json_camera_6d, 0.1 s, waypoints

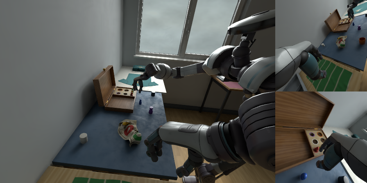R 0 -14 1185, -9 90 43, -63 -39 67, 40, tips 21 28 153, 30 88 155, 5 88 155. L 86 192 351, -14 86 48, 76 41 -51, 50, tips 21 -23 153, 30 -93 154, 6 -93 154. Base. Camera 1401, 7 -89 -44
{"right": {"position": [0.000, -0.014, 1.185], "rotation": [-0.770, 0.209, -0.603, -0.631, -0.387, 0.672], "gripper": 0.040, "thumb": [0.021, 0.028, 0.153], "index": [0.030, 0.088, 0.155], "middle": [0.005, 0.088, 0.155]}, "left": {"position": [0.086, 0.192, 0.351], "rotation": [0.636, -0.297, 0.713, 0.759, 0.406, -0.508], "gripper": 0.050, "thumb": [0.021, -0.023, 0.153], "index": [0.030, -0.093, 0.154], "middle": [0.006, -0.093, 0.154]}, "base": [0.000, 0.000, 0.000]}

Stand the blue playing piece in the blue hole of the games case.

{"right": {"position": [0.022, 0.016, 1.138], "rotation": [-0.841, 0.171, -0.513, -0.535, -0.404, 0.742], "gripper": 0.039, "thumb": [0.021, 0.028, 0.153], "index": [0.030, 0.088, 0.155], "middle": [0.005, 0.088, 0.155]}, "left": {"position": [0.085, 0.191, 0.351], "rotation": [0.636, -0.297, 0.713, 0.759, 0.407, -0.508], "gripper": 0.049, "thumb": [0.021, -0.023, 0.153], "index": [0.030, -0.093, 0.154], "middle": [0.006, -0.094, 0.153]}, "base": [0.001, -0.001, -0.001]}
